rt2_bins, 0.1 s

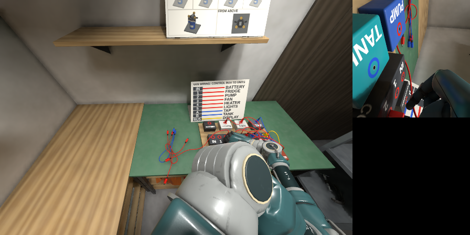R 62 -566 897, 47 -65 -60, 84 55 6, 5, tips 13 34 124, 16 61 125, 7 45 63, -10 43 55, -22 41 51. Base. Head -54 49. Camera 94 -68 1521, 39 -52 -76, -80 -59 0

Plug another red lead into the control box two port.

0 131 133 144 128 128 128 220 128 128 128 128 128 128 128 128 130 128 128 129 128 127 129 128 128 128 128 128
